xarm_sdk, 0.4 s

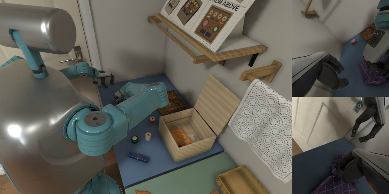R 469 101 13, -1 1 -100, 36 93 0, 0, tips 16 48 118, 21 59 122, 4 58 121. L 493 221 105, 18 -2 -98, -98 6 -18, 28, tips 15 -25 124, 21 -68 125, 4 -68 125. Base. Camera -71 -524 807, 59 46 -67, 62 -78 2
right.set_servo_cartesian([468.9, 101.1, 12.6, 179.8, -0.4, 159.2])
right.set_gripper_position(0)
right.move_thumb(16.1, 47.6, 117.7)
right.move_index(21.1, 58.6, 122.4)
right.move_middle(4.3, 58.5, 121.3)
left.set_servo_cartesian([492.7, 220.8, 104.9, -169.5, -0.3, -93.3])
left.set_gripper_position(245)
left.move_thumb(14.9, -25.5, 124.4)
left.move_index(20.8, -68.0, 125.2)
left.move_middle(4.3, -68.1, 125.4)
base.move(0.0, 0.0, 0.0)

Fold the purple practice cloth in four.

right.set_servo_cartesian([468.7, 101.1, 9.0, 180.0, 0.0, 159.2])
right.move_thumb(16.2, 42.0, 121.6)
right.move_index(21.0, 55.9, 123.1)
right.move_middle(4.3, 59.2, 123.6)
left.set_servo_cartesian([492.9, 221.0, 104.6, -169.6, -0.3, -93.3])
left.set_gripper_position(243)
left.move_thumb(15.0, -25.2, 124.4)
left.move_index(20.8, -68.1, 125.1)
left.move_middle(4.3, -68.0, 125.4)
base.move(-0.2, 0.0, 0.0)
